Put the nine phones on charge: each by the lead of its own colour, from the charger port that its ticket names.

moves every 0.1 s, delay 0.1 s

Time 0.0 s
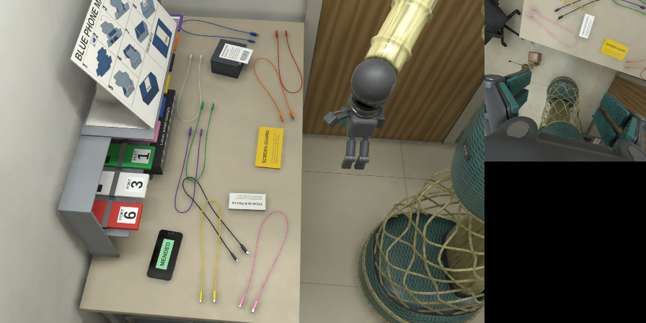C559 R564737404500600500506500600112e628643499

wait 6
R500498500
R500493500e500493500
R500486500e500485500
R501480499e500480500
R501475499e501479500
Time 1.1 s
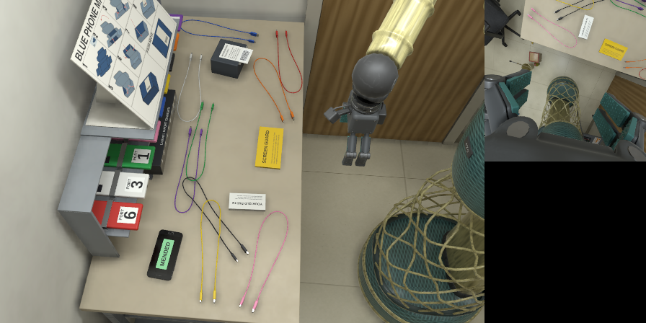C559 R563733404500600500507500600112e628640499

R500475500e502479500
R500479500e501480500
R500481500e500481500
R500481500e500481500
R500481500e500481500
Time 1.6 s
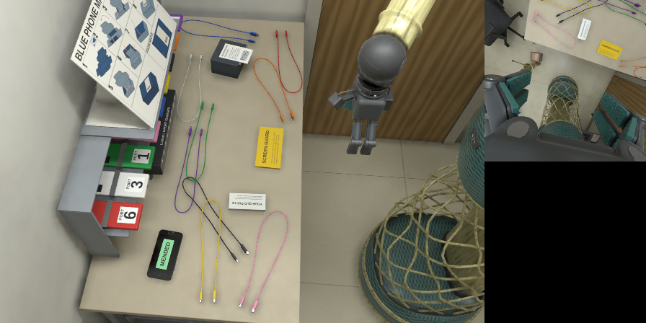C559 R564721404500600500507500600112e629629499

R500481500e499481500
R500481500e499480500
R500480500e500479500
R500481499e500479500
R501485499e498481499
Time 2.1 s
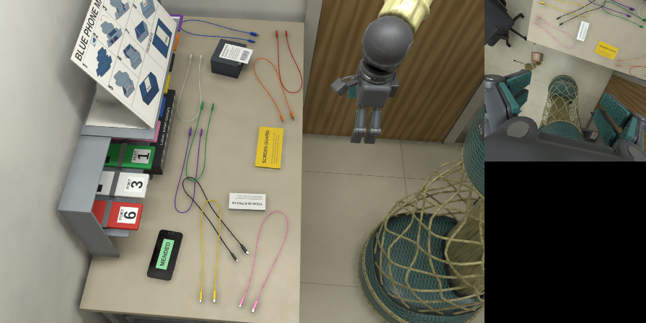C559 R563710404500600500507500600112e628618499

R500492500e498487500
R500497500
hold
hold
hold
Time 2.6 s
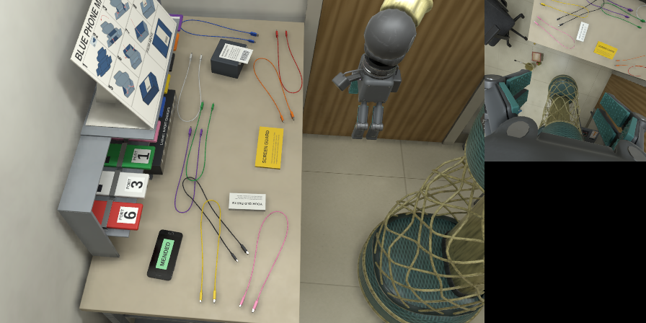C559 R564707404500600500506500600112e628612499

hold
B503500502
B511500507
B523500514
B534501521
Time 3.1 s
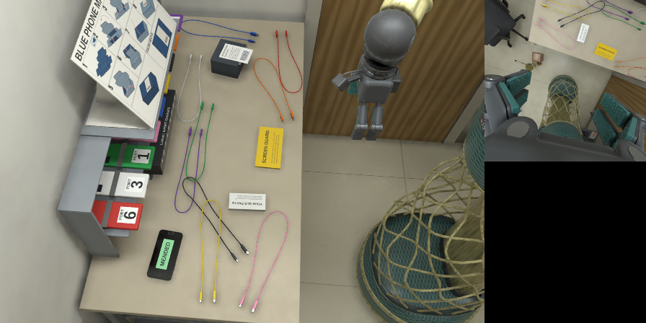C559 R562706402500600500505500600112e625612498

B544501527
R497502498 B551501531
B556502534
B558502536
B557502534
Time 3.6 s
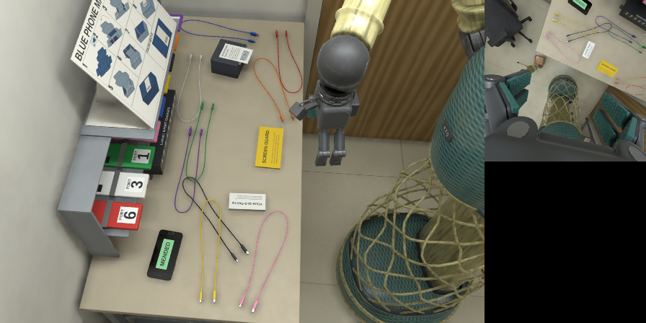C559 R538707385500600500494500600112e594612489

B553502532
B547501528
B538501522
B528501517
R503498501 B516500509
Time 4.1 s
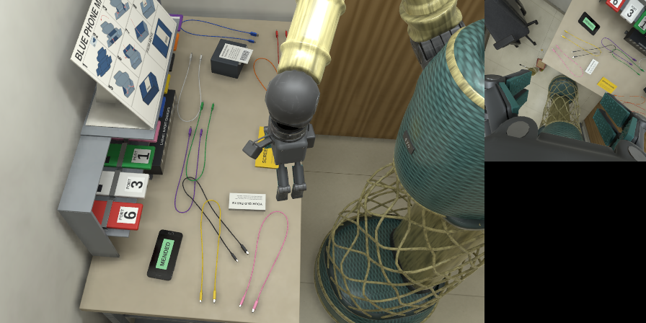C559 R518707367500600500483500599112e560612476

B506500499
B504500486
B507500470
R498501502 B510500454
B513499442
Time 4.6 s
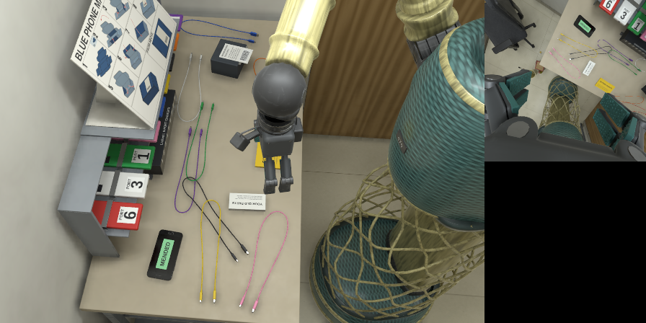C559 R511706374500600500488500599112e556612478

B515499435
B516499434
R502498500 B515499437
B513499444
B511500456
